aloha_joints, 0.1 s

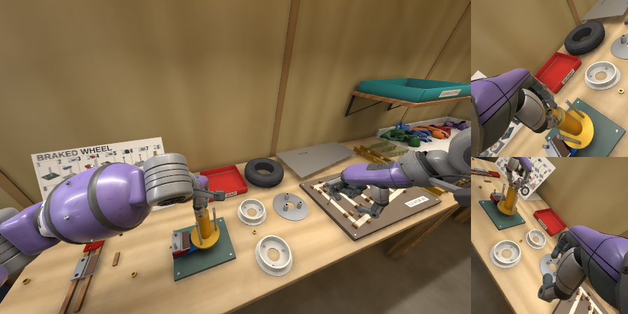R joints 92 84 -63 122 98 -61 -9, 419 -263 1068, 0 0 -100, 71 71 0, 20, tips 17 23 106, 17 71 107, 6 43 74, -10 40 66. L joints 83 42 -64 130 39 -100 71, 457 105 1010, 1 3 -100, -100 0 -1, 12, tips 14 -31 124, 23 -57 124, 6 -59 125, -11 -43 56. Torso joints 465. Base. Head 1 33. Camera 159 2 1373, 84 2 -54, 2 -100 0
[1.455, 0.735, -1.117, 2.261, 0.688, -1.739, 1.243, 0.13, 0.014, -0.031, 0.124, 0.023, -0.057, 0.124, 0.006, -0.059, 0.125, -0.011, -0.043, 0.056, 1.606, 1.466, -1.097, 2.129, 1.704, -1.057, -0.149, 0.21, 0.017, 0.023, 0.106, 0.017, 0.071, 0.107, 0.006, 0.043, 0.074, -0.010, 0.040, 0.066, 0.465, 0.000, 0.000, 0.000, 0.020, 0.573]

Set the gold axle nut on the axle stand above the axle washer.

[1.450, 0.739, -1.120, 2.262, 0.682, -1.733, 1.242, 0.00, 0.014, -0.044, 0.120, 0.023, -0.055, 0.124, 0.006, -0.052, 0.122, -0.011, -0.043, 0.056, 1.607, 1.465, -1.097, 2.128, 1.703, -1.058, -0.148, 0.21, 0.017, 0.023, 0.106, 0.016, 0.071, 0.107, 0.006, 0.043, 0.074, -0.010, 0.040, 0.065, 0.464, 0.000, 0.000, 0.000, 0.022, 0.570]
